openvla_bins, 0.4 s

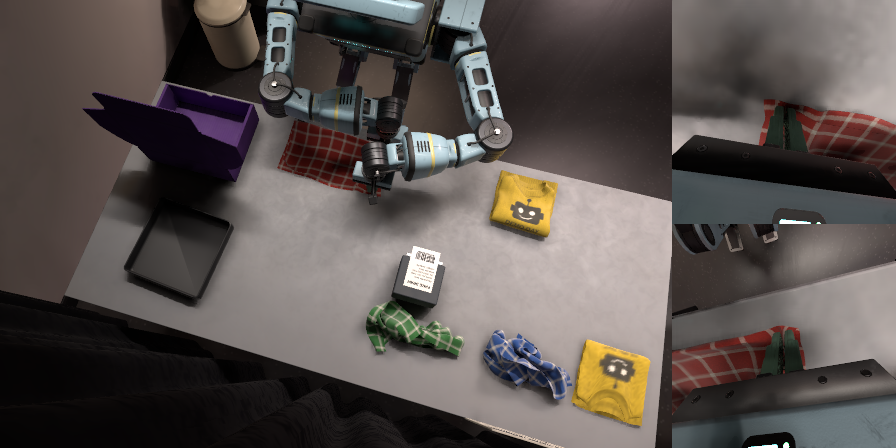R 153 -233 1461, 5 30 95, 96 25 -13, 5. L 109 -107 1423, 4 30 95, -96 -26 12, 4. Base. Camera 2142, -4 -30 -95

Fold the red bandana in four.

126 127 128 128 128 128 12 127 128 128 128 128 128 12 128 128 128
